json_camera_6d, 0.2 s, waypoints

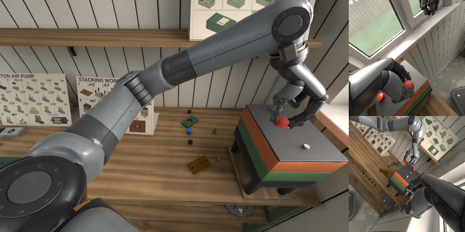R 397 154 91, 0 74 67, -17 -66 73, 24, tips 16 26 124, 25 67 124, 6 67 125, -13 40 66. L 273 8 353, -12 81 57, -96 -24 14, 22, tips 16 -26 123, 25 -64 125, 6 -67 124, -14 -43 56. Base. Head 30 42. Camera 614, 0 -74 -67
{"right": {"position": [0.397, 0.154, 0.091], "rotation": [-0.985, 0.115, -0.125, -0.170, -0.664, 0.728], "gripper": 0.024, "thumb": [0.016, 0.026, 0.124], "index": [0.025, 0.067, 0.124], "middle": [0.006, 0.067, 0.125], "ring": [-0.013, 0.040, 0.066]}, "left": {"position": [0.273, 0.008, 0.353], "rotation": [-0.255, 0.534, -0.806, -0.959, -0.244, 0.141], "gripper": 0.022, "thumb": [0.016, -0.026, 0.123], "index": [0.025, -0.064, 0.125], "middle": [0.006, -0.067, 0.124], "ring": [-0.014, -0.043, 0.056]}, "base": [0.000, 0.000, 0.000], "head": [0.522, 0.733]}

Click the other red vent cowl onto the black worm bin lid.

{"right": {"position": [0.398, 0.154, 0.091], "rotation": [-0.985, 0.114, -0.127, -0.171, -0.664, 0.728], "gripper": 0.024, "thumb": [0.017, 0.026, 0.124], "index": [0.025, 0.068, 0.124], "middle": [0.006, 0.066, 0.125], "ring": [-0.013, 0.040, 0.066]}, "left": {"position": [0.336, 0.043, 0.354], "rotation": [-0.611, 0.487, -0.624, -0.790, -0.416, 0.449], "gripper": 0.008, "thumb": [0.020, -0.055, 0.112], "index": [0.024, -0.049, 0.120], "middle": [0.006, -0.052, 0.119], "ring": [-0.013, -0.043, 0.056]}, "base": [0.000, 0.000, 0.001], "head": [0.522, 0.733]}
